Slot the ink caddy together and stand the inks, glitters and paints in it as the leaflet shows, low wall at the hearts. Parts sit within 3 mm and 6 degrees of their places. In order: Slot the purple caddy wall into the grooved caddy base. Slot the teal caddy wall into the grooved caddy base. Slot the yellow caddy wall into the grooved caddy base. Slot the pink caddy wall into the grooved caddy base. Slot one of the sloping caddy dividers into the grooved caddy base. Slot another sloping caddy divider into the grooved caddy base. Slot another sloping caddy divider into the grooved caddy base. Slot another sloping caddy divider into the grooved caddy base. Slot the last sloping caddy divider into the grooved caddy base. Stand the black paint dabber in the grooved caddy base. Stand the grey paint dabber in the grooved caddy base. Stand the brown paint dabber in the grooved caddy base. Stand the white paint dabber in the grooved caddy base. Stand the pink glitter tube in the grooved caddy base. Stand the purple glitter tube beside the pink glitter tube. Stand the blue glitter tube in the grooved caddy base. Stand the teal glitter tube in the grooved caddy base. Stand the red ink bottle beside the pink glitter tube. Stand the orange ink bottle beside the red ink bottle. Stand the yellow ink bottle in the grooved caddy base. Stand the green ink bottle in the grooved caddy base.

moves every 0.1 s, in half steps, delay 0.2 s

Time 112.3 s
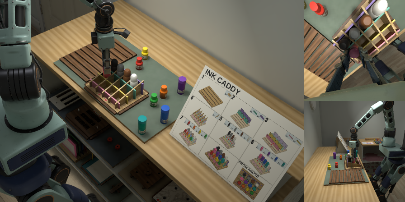C546 R466752547500600501523501403030e408624514

hold
R500504500500500500510
R500504500500500500507
R501502498
hold
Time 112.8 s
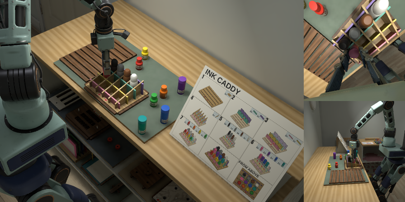C546 R466753547501600502523501403040e408624514

R500492500
R500466500
R502434501e480476467
R509410499500498500500
R524404498500494500500
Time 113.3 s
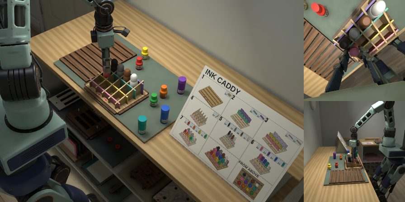C546 R466745546501600502523502403038e406621510

R556426493498476499500
R587456490497456501503
R605490488497448501500
R610514486500448500505e575526533
R607524487500448500500e577532533
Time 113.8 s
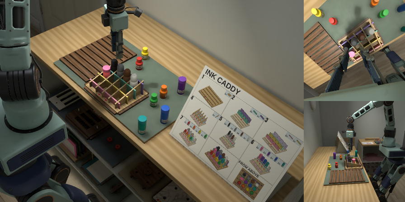C546 R484729544500600501549501413041e416618505

R606528486500446500500e582534527
R607530487501446498500e584536521
R607530487501448498500e584540515
R607528487501448498500e587544507
R607530487501446498503e587546501
